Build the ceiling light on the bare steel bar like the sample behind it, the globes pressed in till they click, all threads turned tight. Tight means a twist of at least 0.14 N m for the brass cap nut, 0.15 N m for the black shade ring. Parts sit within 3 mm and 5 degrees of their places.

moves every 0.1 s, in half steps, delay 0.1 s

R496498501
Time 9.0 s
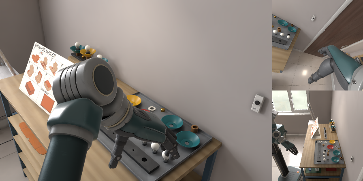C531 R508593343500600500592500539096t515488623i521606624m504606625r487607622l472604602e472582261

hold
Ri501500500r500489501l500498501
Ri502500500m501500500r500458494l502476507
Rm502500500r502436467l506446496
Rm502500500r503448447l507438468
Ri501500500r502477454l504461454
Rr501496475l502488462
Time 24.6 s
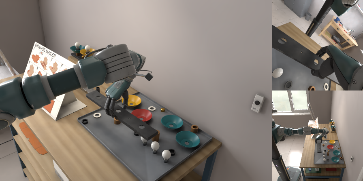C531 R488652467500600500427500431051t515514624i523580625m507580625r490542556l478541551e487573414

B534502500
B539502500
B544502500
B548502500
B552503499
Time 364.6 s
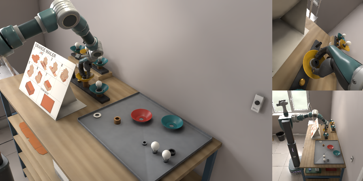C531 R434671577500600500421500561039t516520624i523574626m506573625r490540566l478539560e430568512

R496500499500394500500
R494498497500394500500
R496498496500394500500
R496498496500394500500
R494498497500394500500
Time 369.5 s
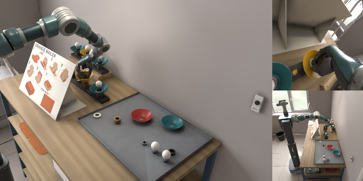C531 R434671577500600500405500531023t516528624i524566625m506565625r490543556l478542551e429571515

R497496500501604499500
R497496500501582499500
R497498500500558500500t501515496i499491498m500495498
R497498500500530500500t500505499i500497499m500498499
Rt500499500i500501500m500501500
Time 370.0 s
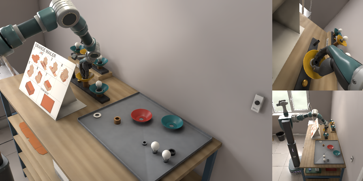C531 R434671577500600500448500586023t516527624i524566625m506565625r490543556l478542551e431562506

Ri500502500m500501500
Rt501499500i500502500m500502500
Rt501499500i500503500m500503500
Rt500495500i500506500m500507500r500499501l500499501
Rt499494500r500499502
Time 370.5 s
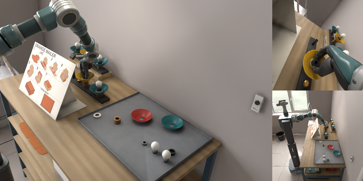C531 R434671577500600500452500588030t516524624i524569625m506568625r490543556l478542551e431561506

Rt499496500r500498506l500499504
Rm500502500r500499504l500499503
Rr500497505l501499506
Rr500498504
R497498500501498499500l501499504
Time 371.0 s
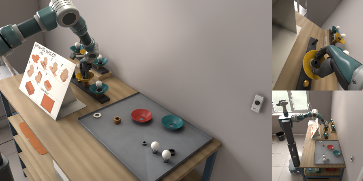C531 R433671577500600500452500588039t515519624i524574625m506574625r490539563l479540557e431562506

R497498500501482499500r500500502l500500502
R496498499500460500500
R497500500500430500500r500501501l500500501
R497500500500406500500r500501501
R497500500500396500500r500501501
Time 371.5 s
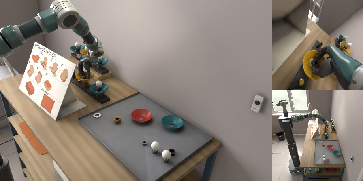C531 R433671578500600501423500564039t515519624i524574625m506574625r490540565l478539559e430565509

R497500497500394500500
R494498497500394500500
R494498497500394500500
R494498497499394499500
R494498497499394499500
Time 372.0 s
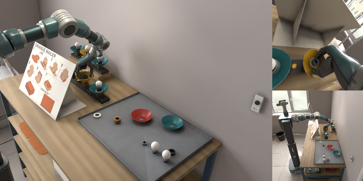C531 R434671578500600501404500473039t515519624i524574625m506574625r490540566l479539560e424580525

R494498494500394500500
R496500493499396501500
R497500494499396499500
R497500494499394499500
R499498496500394500500e504494493
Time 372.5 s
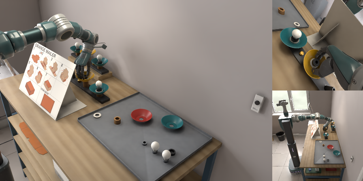C531 R433671577500600500477500403039t515519624i524574625m506574625r490540566l479539560e417586533

R499498496500394500500
R500498497501394499500
R501498496501394499500
R500498497500394500500
R500498497500398500500t500503500i500497500m500498500e518466473
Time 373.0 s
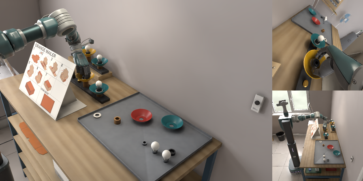C531 R433671577500600500560500420039t515519624i524574625m506574625r490540566l479539560e421580528

R499498499500418500500t500506499i499498500
R500498497501444501500t500502500
R500500497501472499500t500506499i499497500m500498500
Rt501513497i500493498m500494498r500500497l500500497
R499500499500500500500t499499500i501500500m500500501r500500501l501500500
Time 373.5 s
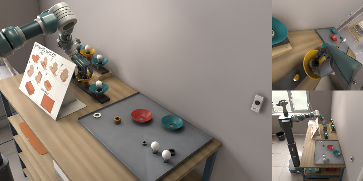C531 R433671577500600500593500463032t516524624i523570625m506571625r490540566l479539560e424572522

R500498497t499497501r500500501l500500501
Rt499495501i500504501m500503501
hold
hold
R500498497t500506500i500495500m500495500
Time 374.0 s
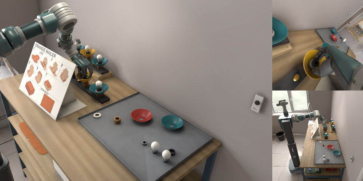C531 R433671577500600500593500463035t515522624i524572625m506571625r490540566l478539560e424572522

R501498496
Rt500506500i500495500
R501500496500504500500t501504499i500500499m500500499
R503500497500520500500t501510497i499498499m500498498r500500498l501500498
R503500497500544500500t502519494i499494498m500494497r500500497l501500497
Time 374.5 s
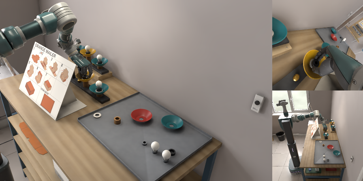C531 R433671577500600500592500461028t515524625i524567625m506567625r490540566l478539560e424572522

R503498497501574499500t502524493i499491498m500491497
R503498497499600499500r500500497l501500497
R500498497499612499500i499491498r500500497
R500498497500614500500t504522494l500500498
R500498497500614500500r500500497l500500498
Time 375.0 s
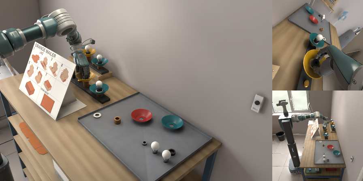C531 R433671577500600500538500407024t513527624i524565625m506565624r490540561l479539556e420580529

R501498496500616500500t505522493l500500498
R501498496500616500500e490536513
R500498497500614500500m499492497r500501498l500501498
R500498497500614500500
R501498496500614500500
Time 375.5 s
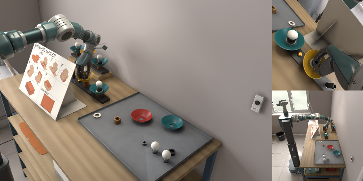C531 R433671577500600500432500427023t514527624i524566625m506565624r491541558l479540553e419587531

R500498497500614500500t504521494r499501498l500501499
R499498496500616500500e540462450
R499498496500616500500
R499498496500616500500
R499498496500616500500i498489497r500502499l500501499
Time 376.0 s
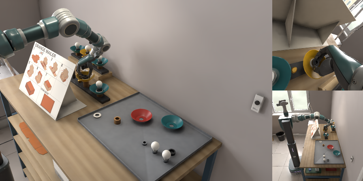C531 R434671577500600500401500510023t515528624i524567625m506565624r490541556l478541552e426578521

R497498497500612500500
R497498497500590500500
R497498497500562500500t502515496i499492498m500494498
R497498497500534500500t501505499i500497499m500498499r500499500
Rt500499500i500501500m500501500
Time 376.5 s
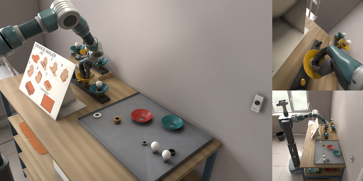C531 R434671577500600500437500578024t515527624i523567625m505565624r490543556l478542551e431564507

Rt500499500i500501500m500501500
R497498500t500499500i500502500m500502500
Rt500498500i500502500m500502500
Rt500494500i500506500m500506500r500500502l500499501
Ri500504500r500499504l500498504
Rm501504501r500498507l501497504
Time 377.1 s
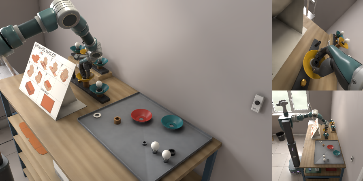C531 R434671577500600500438500578034t515522624i523572625m505570624r490542557l478542551e431564507

Rt500499500m501502501l501498505
Rr500500504l501500503
Rr500501503l500500503
R497500497500496500500r500500502l500500503
R496500499500480500500r500500502l500500502
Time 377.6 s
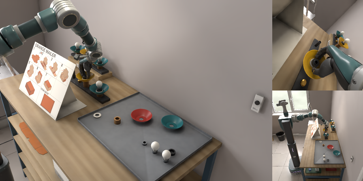C531 R434671577500600500438500578039t515520624i523573625m506573625r490541564l478539557e431564507

R496498499500460500500
R497498500501430499500r500500501l501500501
R497500500500404500500
R497500500500392500500
R496500499500392500500
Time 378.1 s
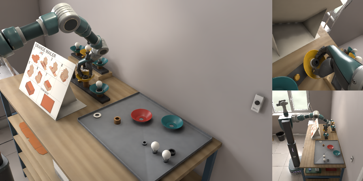C531 R434671577500600500405500531039t515520624i523573625m506573625r490541566l479539560e429571515

R494498497500392500500
R496498496500392500500
R496498496500392500500
R496498496499392499500
R496498493499390499500
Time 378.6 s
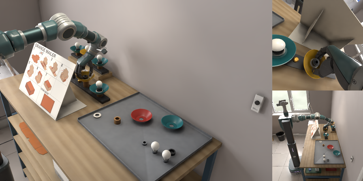C531 R434671577500600501422500438039t515520624i523573625m506573625r490541566l479539560e420585530

R496500493500390500500
R497500494500392500500
R499498496500392500500e506494494
R500498497501392499500
R500498497501392499500
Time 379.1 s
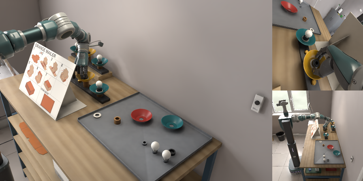C531 R433671577499600500510500400039t515520624i523573625m506573625r490541566l479539560e419585531

R501498496501392499500
R500498497500392500500
R501498499500392500500
R501498499501396499500t500502500i501498500m500498500e516458466
R500498497501416499500t501506500i500498500
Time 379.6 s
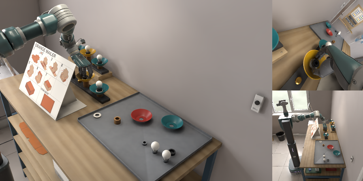C531 R434671577500600500589500454039t515520624i523573625m506573625r490541566l479539560e423574524

R497498497500442500500t500502500
R499500499500470500500t501506499i500497500m500497499
Rt500499500i501500500m500499500
Rm500500501
R500498497i500501500
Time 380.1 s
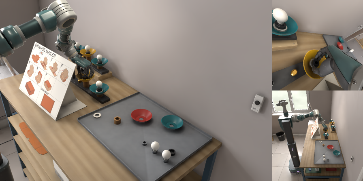C531 R434671577500600500599500489032t515523624i524570625m506570625r490541566l479539560e425568519

Rm500501500
hold
Rt500506500i500495500m500494499
R499498499m500495500
R500498500t500501500i500495500m500495500
Rt500503499i499500500m500501500
R501500499500510500500t501510497i499498499m500498498r500500499l500500499
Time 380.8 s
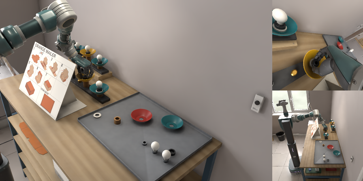C531 R434671577500600500599500488028t515524625i524567625m506566625r490541566l479539560e425568519

R499500499500530500500t501515497i499496499m500496498r500500497l500500497
R499498499500558500500t502517496i500495498m500495498
R501498499500586500500t503517496i500494499m499495499r500500497e489548531
R501498499500602500500t503519495i499493498m499494498r500500497l501501498
R501498499500610500500t504521494i499492498m499493498l501501498
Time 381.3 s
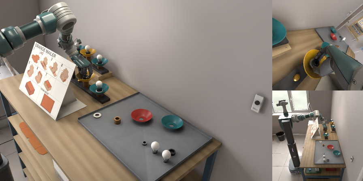C531 R434671577500600500588500452025t513526624i524566625m506565624r490540563l479539557e423573523

R501498499499612499500t504522493i499492497m500492497r500500497l501501498
R500498497499610499500t505522493r500500497l500500498
R501498496500610500500l500500498
R501498496501610499500t505521494i498491498r500501497l500500498
R501498496501610499500
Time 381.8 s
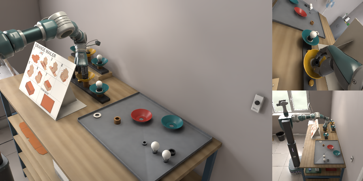C531 R433672577500600500508500400024t514527624i524566624m506565624r490540559l479540554e418584531

R501498496500610500500
R500498497500612500500r499501499l500501499
R500498497500612500500e517500486
R500498497500610500500
R500498497500610500500t503520494i499489497r500501499l500501499
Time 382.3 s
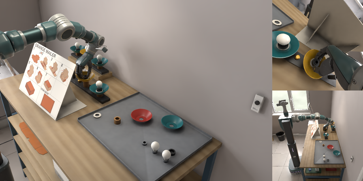C531 R434672577500600500421500439024t515527624i523566625m506565624r490542557l479541552e419586531

R501498496500612500500
R499498496500612500500
R499498496500612500500e533444434
R499498496500612500500
R497496497500598500500
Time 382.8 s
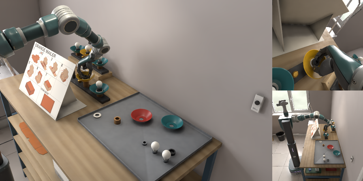C531 R434672577500600500405500532023t515527624i524566625m506565624r490543556l478542551e428572517

R497498497501574499500
R499498499501546499500t502510497i499495498m500495498
R497498500500522500500t501500500i500501500m500499500
Rt502499500m500501500
Rt502499500i500502500
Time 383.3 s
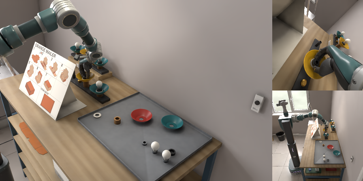C531 R434672577500600500438500578025t513526624i524566625m506566624r490543556l478542551e431564508

R499498499t501499500i500503500m500502500
Rt501498500i500503500m500503500
Rt501495500i500506500m500506500r500500503l500499503
Ri500504500r500499504
Rt500497500r500498507l501498506
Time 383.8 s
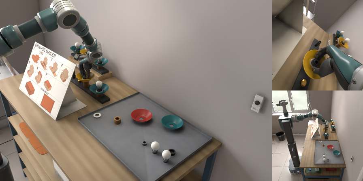C531 R434672577500600500438500579035t515522624i524572625m506571625r490542557l478541552e431564508

Rl500499503
Rm500501501r500500504l500500503
Rr500500502l500500502
R496498499500490500500r500500502
R496498499500472500500
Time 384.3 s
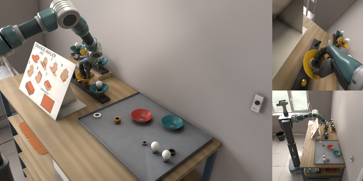C531 R434672577500600500438500578039t515520624i524574625m506574625r490541564l478540558e431564508

R497500500501448499500r500500502l500500501
R497500500501422499500
R499500499500406500500
R497498497500400500500l501499501
R496498499500400500500
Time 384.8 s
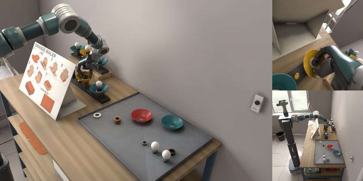C531 R434672577500600501404500527039t515520624i524574625m506574626r490541566l478540559e429571516

R494498497500400500500
R494498497499402499500
R496498496499402499500
R496498496497412500500t500502500m500499500
R496498496499434501500t501509499i499496500m500495499r500500498l500500499
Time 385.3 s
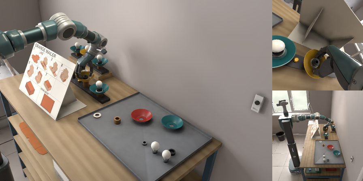C531 R434671577500600501419501441039t515520624i524574625m506574626r490541566l479539560e420584529

R497500494500460500500t500502500i500499500m500498499r500499500l501500500
Rt501510498i499495499m500495498r500500498l500500499
Rt499497500i501500500m500501500r500500501l500500501
R497498497500500500500m500501501
Rt499495501i500501501
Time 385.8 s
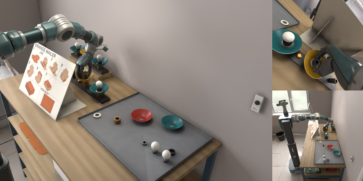C531 R434672577500600500436500423030t515525624i524570625m506570624r490540565l479539559e418587532

Rt500498501
hold
hold
R494498494
hold
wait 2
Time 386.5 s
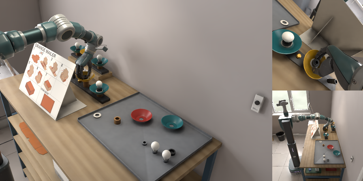C531 R434672577500600500437500423034t515522625i523571626m506572625r490540566l479539560e418587532

R497498494t500506500i500494500m500495500
R496500493
Rt500506500m500495500
R496498493t500505498i500499499m500499499
Rt502519494i499493497m500494497r500500498l500500498
Rt503531489i498487496m499489495r500500497l501500497
